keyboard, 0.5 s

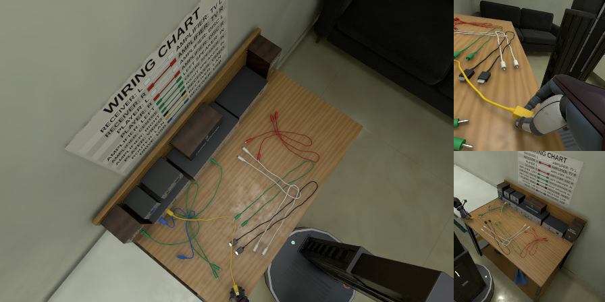R 33 1207 -262, -17 86 47, 94 0 35, 5, tips 15 27 105, 13 51 105, 5 38 53, -8 36 48, -18 35 43. Base. Camera 1240, 0 97 24, 100 0 0

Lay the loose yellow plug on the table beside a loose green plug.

> f17 x5 thumb 0 -3 1 index 0 3 1 middle 0 0 -1
